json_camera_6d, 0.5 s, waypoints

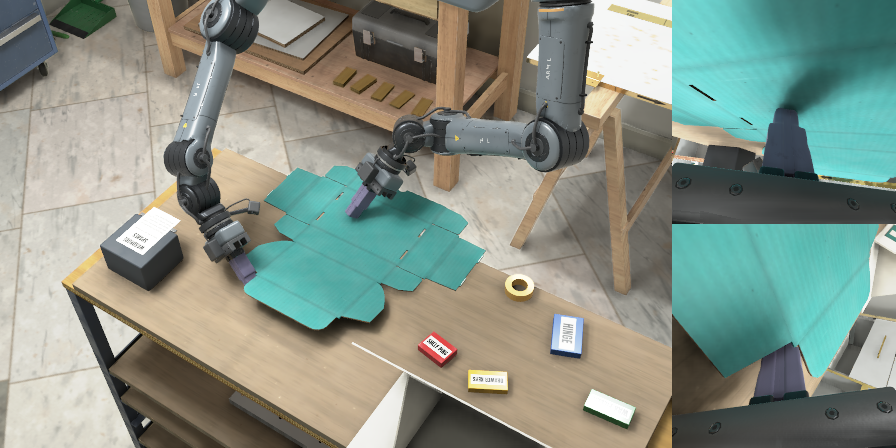R -168 119 1763, 52 85 -2, 45 -30 -84, 0. L 39 -28 1889, -55 77 33, 48 62 -62, 0. Base. Camera 1380, -6 -69 -72
{"right": {"position": [-0.168, 0.119, 1.763], "rotation": [0.720, -0.429, 0.545, 0.455, -0.301, -0.838], "gripper": 0.000}, "left": {"position": [0.039, -0.028, 1.889], "rotation": [0.681, 0.180, 0.710, 0.485, 0.616, -0.622], "gripper": 0.000}, "base": [0.000, 0.000, 0.000]}

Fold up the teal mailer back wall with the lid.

{"right": {"position": [-0.157, 0.066, 1.738], "rotation": [0.664, -0.496, 0.559, 0.482, -0.288, -0.828], "gripper": 0.000}, "left": {"position": [0.041, -0.019, 1.898], "rotation": [0.693, 0.176, 0.700, 0.479, 0.613, -0.628], "gripper": 0.000}, "base": [0.000, 0.000, 0.000]}
